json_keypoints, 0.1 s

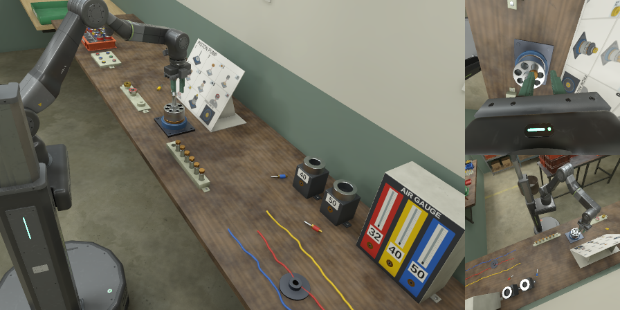R 291 -605 149, 0 0 -100, 42 -91 0, 32. Base. Camera -1176 -236 911, 74 -33 -58, -35 -93 8
{"arm": {"points": [291.2, -604.7, 269.4, 280.3, -581.1, 149.3, 302.2, -628.5, 149.4]}, "base": [0.0, 0.0, 0.000]}

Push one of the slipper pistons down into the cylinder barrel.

{"arm": {"points": [291.6, -604.3, 252.6, 280.7, -580.7, 132.5, 302.6, -628.1, 132.6]}}
